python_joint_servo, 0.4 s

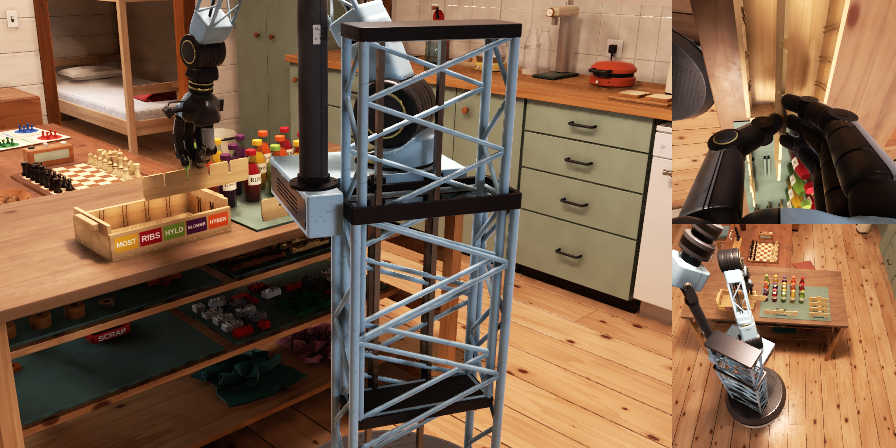R joints -49 25 -14 122 9 23 4, 544 341 992, 19 8 -98, 89 40 20, 0, tips 0 -13 175, 30 5 176, 0 11 179, -30 5 176. Torso joints 542. Base. Camera -1354 562 1464, 90 -28 -33, -30 -96 0
arm.servo_j([-0.849, 0.430, -0.252, 2.129, 0.158, 0.397, 0.071])
arm.gripper.move(0.000)
arm.move_thumb(0.000, -0.013, 0.175)
arm.move_index(0.030, 0.005, 0.176)
arm.move_middle(0.000, 0.011, 0.179)
arm.move_ring(-0.030, 0.005, 0.176)
torso.move(0.542)
base.move(0.000, 0.000, 0.000)

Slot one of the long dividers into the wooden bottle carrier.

arm.servo_j([-1.059, 0.485, -0.316, 2.045, 0.173, 0.442, 0.223])
arm.move_thumb(0.000, -0.007, 0.172)
arm.move_middle(0.000, 0.003, 0.176)
